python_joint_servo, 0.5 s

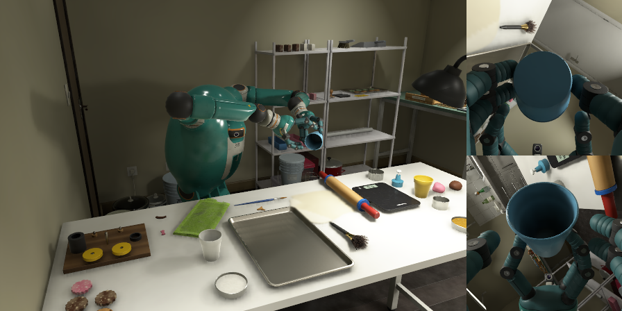R joints 104 91 -91 131 56 -22 -106, 503 -147 259, 67 58 -47, -57 -1 -82, 80, tips 0 -49 146, 12 48 147, -12 48 146. L joints 85 47 -63 114 -139 43 78, 528 -86 242, 57 -72 -40, 57 0 82, 44, tips 0 30 145, 12 -30 146, -12 -33 147. Torso joints 473. Base. Camera 818 -1475 652, -41 85 -33, 91 42 -3
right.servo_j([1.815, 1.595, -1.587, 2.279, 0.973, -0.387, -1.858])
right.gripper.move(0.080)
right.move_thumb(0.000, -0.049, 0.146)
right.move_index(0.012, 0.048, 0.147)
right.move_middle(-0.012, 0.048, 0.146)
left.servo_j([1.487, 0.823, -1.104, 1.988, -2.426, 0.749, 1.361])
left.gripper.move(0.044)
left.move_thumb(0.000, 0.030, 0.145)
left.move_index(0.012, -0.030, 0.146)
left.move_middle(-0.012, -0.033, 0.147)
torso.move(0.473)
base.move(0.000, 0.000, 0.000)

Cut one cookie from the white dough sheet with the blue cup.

right.servo_j([1.949, 1.862, -1.639, 2.381, 1.391, -0.512, -2.292])
right.move_middle(-0.012, 0.048, 0.147)
left.servo_j([1.584, 0.808, -1.220, 1.918, -2.354, 0.693, 1.171])
left.gripper.move(0.029)
left.move_thumb(0.000, 0.015, 0.141)
left.move_index(0.012, -0.017, 0.143)
left.move_middle(-0.012, -0.021, 0.144)
